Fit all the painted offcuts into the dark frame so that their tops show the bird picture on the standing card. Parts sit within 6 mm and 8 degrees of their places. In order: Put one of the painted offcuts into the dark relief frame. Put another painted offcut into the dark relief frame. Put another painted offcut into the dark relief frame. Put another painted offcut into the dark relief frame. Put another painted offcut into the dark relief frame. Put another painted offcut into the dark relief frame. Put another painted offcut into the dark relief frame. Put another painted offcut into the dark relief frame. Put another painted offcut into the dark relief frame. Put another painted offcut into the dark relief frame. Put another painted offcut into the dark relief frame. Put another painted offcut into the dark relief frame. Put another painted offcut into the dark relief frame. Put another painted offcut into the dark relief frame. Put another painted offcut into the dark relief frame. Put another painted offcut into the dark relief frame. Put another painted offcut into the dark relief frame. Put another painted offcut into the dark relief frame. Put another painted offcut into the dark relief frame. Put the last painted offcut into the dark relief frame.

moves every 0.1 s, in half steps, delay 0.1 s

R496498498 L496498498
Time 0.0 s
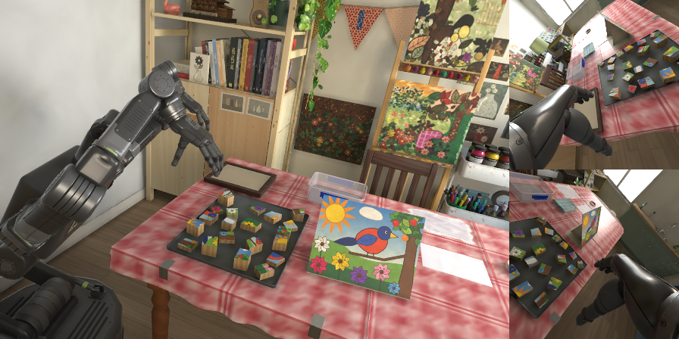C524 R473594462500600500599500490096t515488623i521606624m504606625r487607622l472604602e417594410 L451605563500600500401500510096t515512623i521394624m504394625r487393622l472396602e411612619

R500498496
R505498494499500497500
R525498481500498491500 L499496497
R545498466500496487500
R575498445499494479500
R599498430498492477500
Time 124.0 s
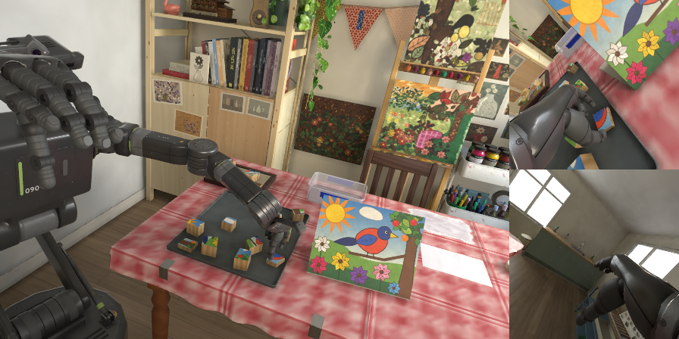C524 R461535329556577470570437468096t515488623i521606624m504606625r487607622l472604602e356558372 L537662469500600500450500414033t515486624i515420626m507456575r490460566l479461559e471606506

L497520501t500494500i500505500
L497512501t500494500
Lt500495500i500505500
Lt500499500i500502500
Lt500495499i500507499m500500498r500500499l500500499
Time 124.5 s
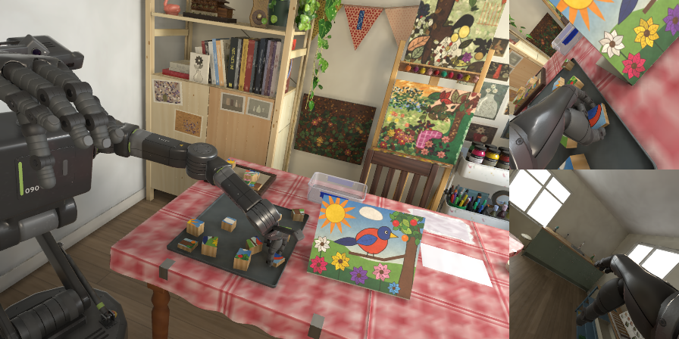C524 R461535329556577470570437468096t515488623i521606624m504606625r487607622l472604602e356558372 L537667468500600500450500414026t515482625i515424626m507456575r490460566l479461559e470609505

Lt501490498i501511498m500500497r500500497l500500497
Lt501487498i501513498l501500497
L497498501m500500497r500500497
Lt501487498i502514498m500500497r500500497l501499498
L497490501m500500497l500500498
L496476503498502499500m500500497r500500497l500500498e503484504
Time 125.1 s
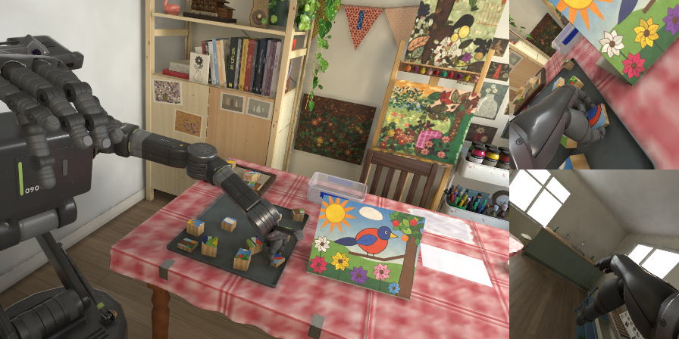C524 R461535329556577470570437468096t515488623i521606624m504606625r487607622l472604602e356558372 L537667468500600500450500414025t515481624i515426626m507456570r490460562l479460556e470609505

L497450507498508499500m500500497r500500497l500500498e506468520
L495422515498516499500
L490416526500530500500i501513497m500500497r500499497l500499498
L486434540500546500500
L482462551500560500500m500500497l500499498
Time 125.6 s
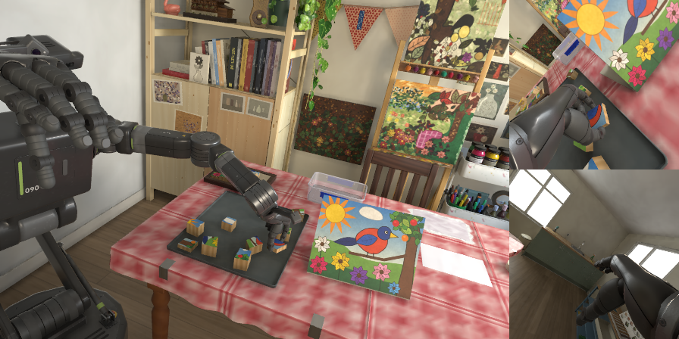C524 R461535329556577470570437468096t515488623i521606624m504606625r487607622l472604602e356558372 L536654471500600500438500421025t515481624i516426626m507456566r490460558l479460553e472602513

L481484559500570500500
L479492563500576500500t501486498m500499498r499499499l500499499e484494636
L477498562500576500500e474496631
L477498562500576500500
L477498562500576500500r500498499
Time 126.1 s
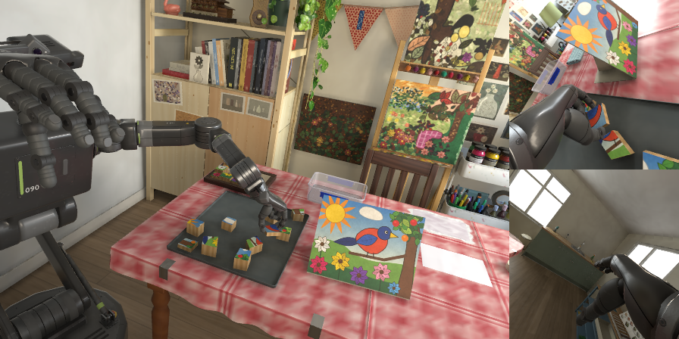C524 R461534329556577470570437468096t515488623i521606624m504606625r487607622l472604602e356557372 L532651485501600500405501468025t515481624i516426625m507455563r490458556l478458551e470599544

L477498562499578502500
L478498560499578502500
L479496563500578500500
L479496563498576499500
L477496562500576500500
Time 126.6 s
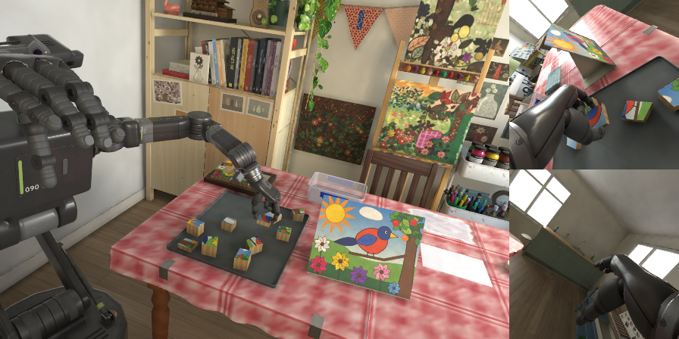C524 R461535329556577470570437468096t515488623i521606624m504606625r487607622l472604602e356557372 L527651499500600500404500529025t515481625i516426625m507455563r490457556l478458551e458601570

L478498560500576500500
L480496561500578500500
L480498561500578500500
L480496561498578499500
L478498560500576500500
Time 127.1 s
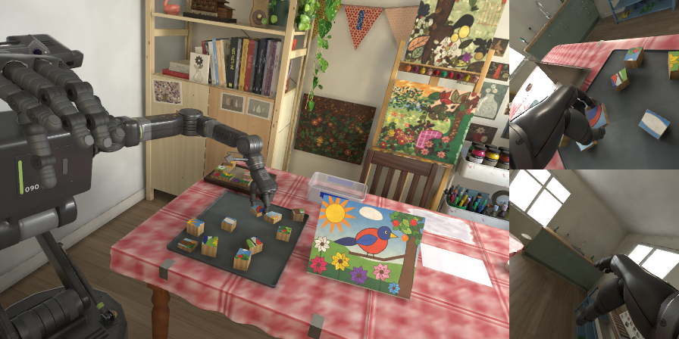C524 R461535329556577470570437468096t515488623i521606624m504606625r487607622l472604602e356558372 L522651514500600500439500580025t515481625i516426625m507455563r490457556l478458551e448603582

L478498560500578500500
L477498562500578500500
L478496560500580500500
L477498562500578500500
L477498558500578500500
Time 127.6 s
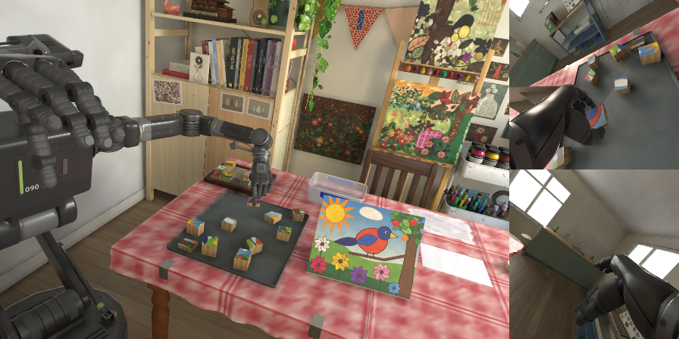C524 R461535329556577469570437468096t515488623i521606624m504606625r487607622l472604602e356558372 L517651528500600499497501600025t515481625i516426625m507455563r490457556l478458551e448603582

L478498560502576501500e528492469
L480498552502570501500e527494466
L483496545503558499500
L486496531502542501500
L491498520502526501500
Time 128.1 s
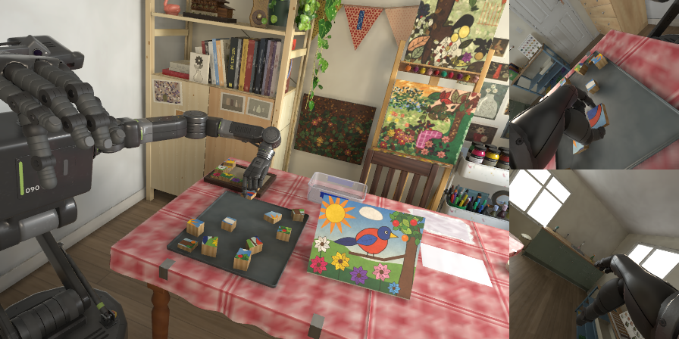C524 R461535329556577470570437468096t515488623i521606624m504606625r487607622l472604602e356558372 L513651541501600498549501587025t515481625i516426625m507455563r490457556l478458551e453603576

L495498511502512501500
L496498503
hold
hold
hold
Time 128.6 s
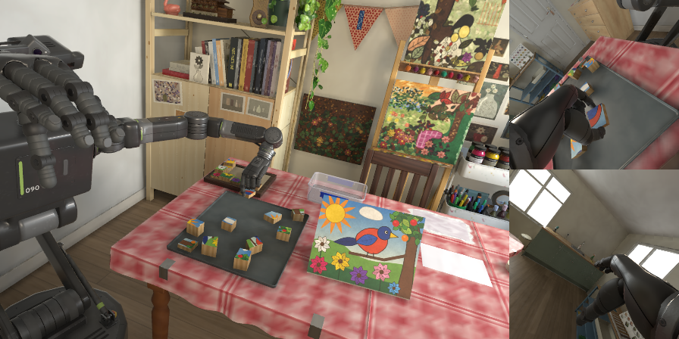C524 R461535329556577469570437468096t515488623i521606624m504606625r487607622l472604602e356558372 L513651543500600499556501583025t515481625i516426625m507455563r490457556l478458551e455603574

hold
hold
hold
L496496498
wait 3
B499503503
B497513512
B494528525
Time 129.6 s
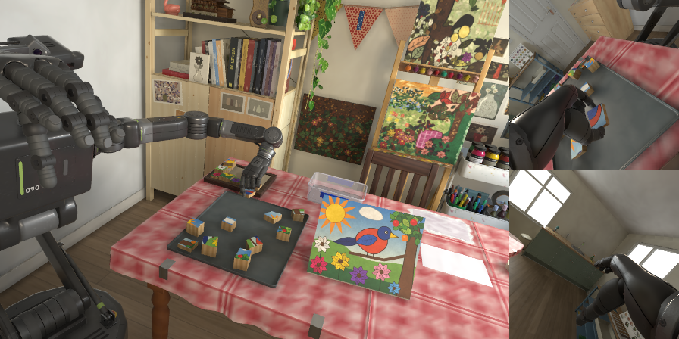C524 R461535329556577470570437468096t515488623i521606624m504606625r487607622l472604602e357558372 L512651543500600499556500583025t515481625i516426625m507455563r490457556l478458551e455603575

B490541537
B487550546
B486553550
B487552548
B489545541
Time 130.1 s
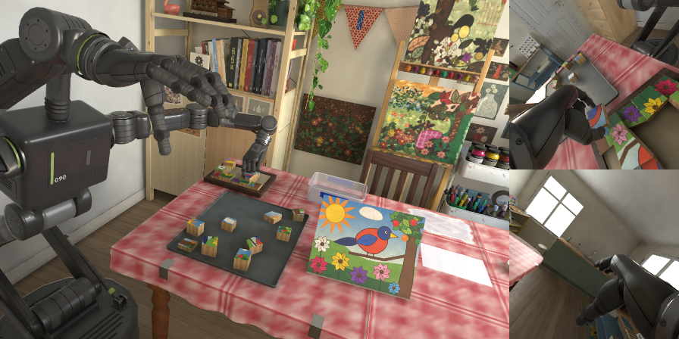C524 R489534367559577477574437478096t515488623i521606624m504606625r487607622l472604602e379558395 L511652585500600499544501590025t515481625i516426625m507455563r490457556l478458551e449603609

B491535532
B495520519
hold
hold
hold
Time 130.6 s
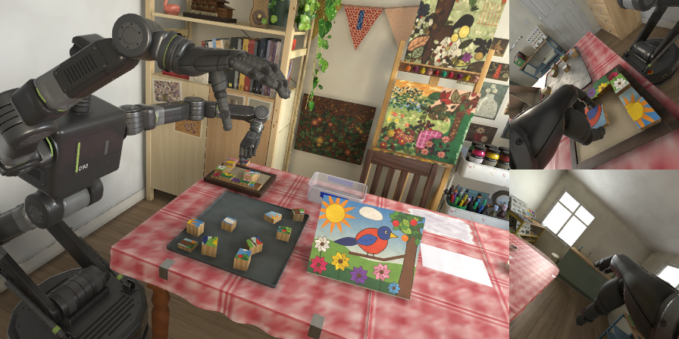C524 R505534396561577483576436485096t515488623i521606624m504606625r487607622l472604602e393558413 L506651615500600499535501594025t515481625i516426625m507455563r490457556l478458551e443603633

hold
L499502506500500500500
hold
hold
hold
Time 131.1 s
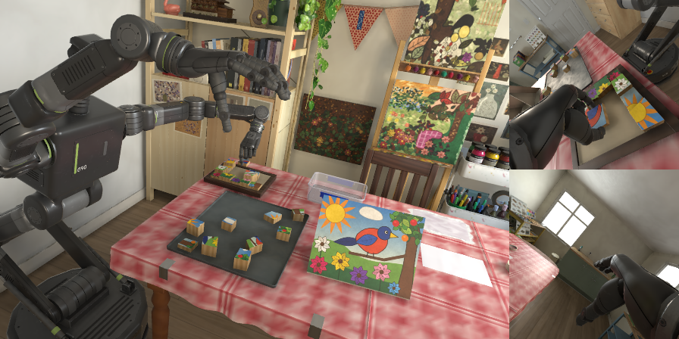C524 R505534395561577483576437485096t515488623i521606624m504606625r487607622l472604602e393558413 L507651614500600499536501593025t515481625i516426625m507455563r490457556l478458551e443603632

R497498496 L498496495503500499500
R497498501 L498496495503498499500t502486497
L498498495
L499502497
L498510499
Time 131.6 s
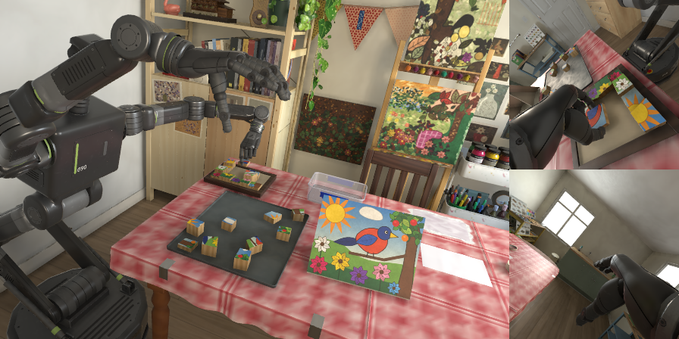C524 R505535395561577483576437485096t515488623i521606624m504606625r487607622l472604602e393558413 L507651613500600501535499594025t516481624i516426625m507455563r490457556l478458551e443603632

L498520499
L496528498
L496534498
L496536498
L498534499
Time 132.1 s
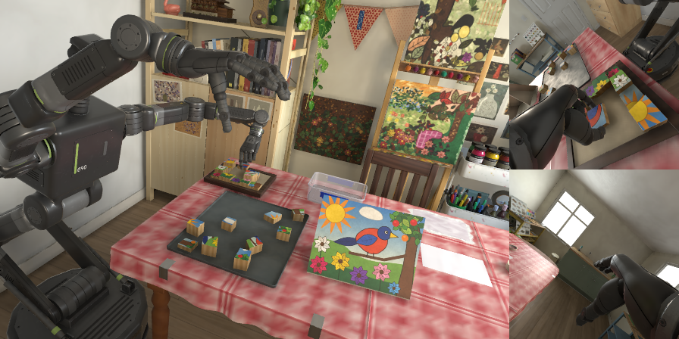C524 R505535395561577483576437485096t515488623i521606624m504606625r487607622l472604602e393558413 L507657613500600501535499594025t516481624i516426625m507455563r490457556l478458551e443604632

L499526497
L501518498
L501512498
L498506499
hold
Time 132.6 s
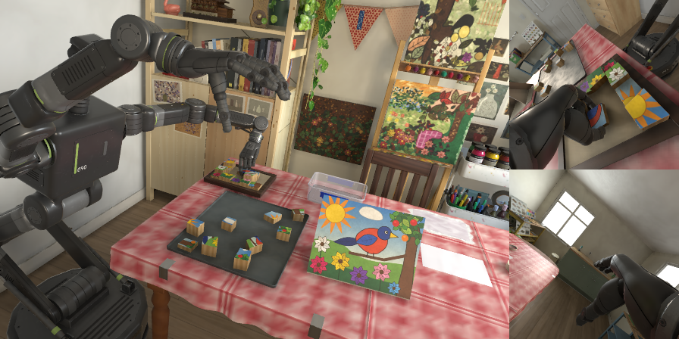C524 R505535395561577483576437485096t515488623i521606624m504606625r487607622l472604602e393558413 L507663613500600501535499594025t516481624i516426625m507455563r490457556l478458551e444606631

hold
L498498499
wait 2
Lt500493499i500507499
Lt499500500i500501500
Lt500501500i500499500
Lt500502500i500498500
Lt500502500i500498500
Lt500503500i500498500
Lt500504500i500496500m500501504r500502504l501502502
Lm500501506r500501503l501503503
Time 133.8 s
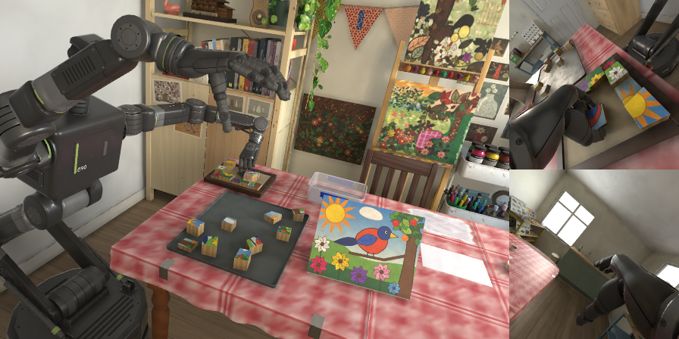C524 R505535395561577483576437485096t515488623i521606624m504606625r487607622l472604602e393558413 L507664613500600501535499594030t516484624i515423625m507455563r490457556l478458551e444606631

Lr500502507l500501504
Lm500500506l500501503
L498490499m500500506r500500504
L498476499r500500502l500500502
L496452498r500500502l500500502
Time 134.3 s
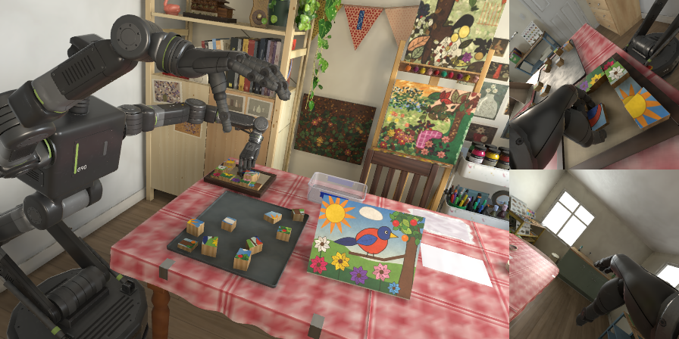C524 R505535395561577483576437485096t515488623i521606624m504606625r487607622l472604602e393558413 L507664613500600501535499594034t515487624i515419625m507456571r490459563l478461556e444606631

L496428494500498500500
L499428479500490500500r500500502l501500502
L502450454500478500500r500501501
L505478423500462500500l501500502
L507494391500446500500
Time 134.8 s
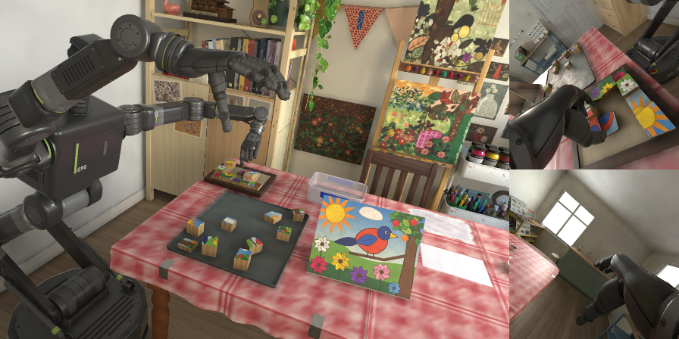C524 R505534395561577483576437485096t515488623i521606624m504606625r487607622l472604602e393558413 L507651610500600501529499596034t515487624i515419625m507456574r490459566l479461558e442603633

L508498365498434499500l500500501
L509496349498426499500
L510496343498424499500e502490501
L511496346498424499500e517490488
L510498348497426496500e531490477
